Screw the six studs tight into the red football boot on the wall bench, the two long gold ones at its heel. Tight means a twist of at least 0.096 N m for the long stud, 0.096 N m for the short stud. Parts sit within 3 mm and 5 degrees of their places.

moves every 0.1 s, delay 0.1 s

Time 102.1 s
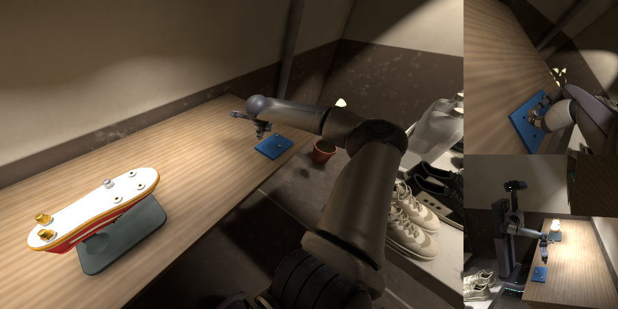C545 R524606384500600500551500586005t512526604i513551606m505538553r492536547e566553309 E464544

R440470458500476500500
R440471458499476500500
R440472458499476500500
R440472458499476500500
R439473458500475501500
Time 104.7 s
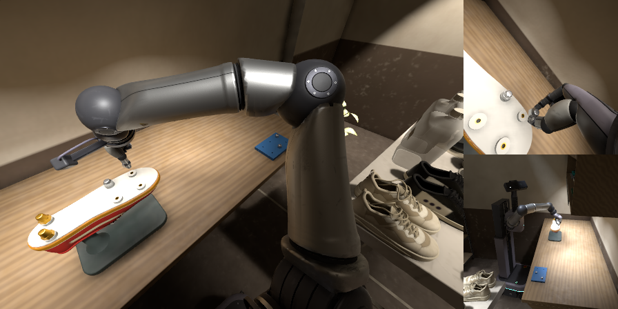C545 R433578323500600500432500573005t512526604i513551606m505538553r492536547e525528307 E464544

R499517499
R499516499
R500512499
R500509499
R500506499t502512497
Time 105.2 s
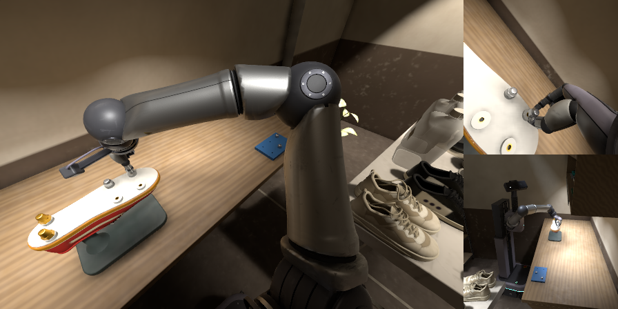C545 R433583323500600500432500573005t512526604i513551606m505538553r492536547e524529308 E464544

R500504499500503500500
R500502499499522500500
R500501499499544500500
R499501499500562499500
R499500499501567499500
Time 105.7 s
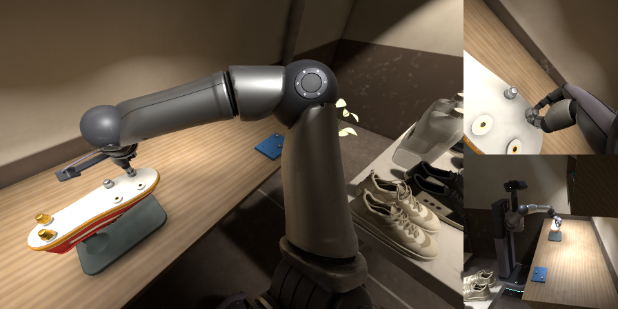C545 R433585323500600499452501588005t513526605i513550606m505538553r492536547e517526304 E464544

R499500499501552500500
R500500499501532500500
R500500499
hold
hold
